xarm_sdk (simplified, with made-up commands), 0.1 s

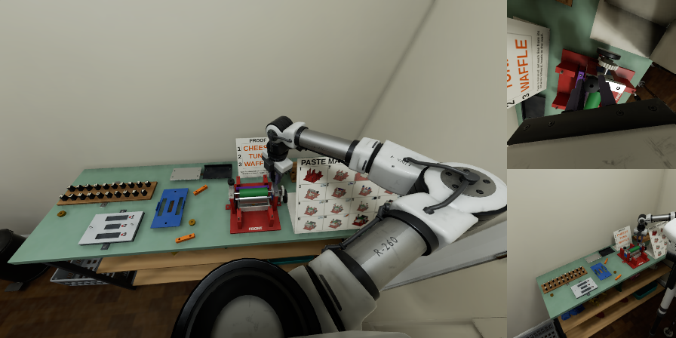R 666 -122 149, 1 -3 -100, -86 -50 0, 25. Base. Camera 249 -6 656, 68 -5 -73, -8 -100 0
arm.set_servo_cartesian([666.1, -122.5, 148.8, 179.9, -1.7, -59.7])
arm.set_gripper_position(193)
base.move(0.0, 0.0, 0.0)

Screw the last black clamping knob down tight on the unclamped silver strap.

arm.set_servo_cartesian([667.0, -122.4, 148.8, 179.9, -1.7, -32.4])
arm.set_gripper_position(270)
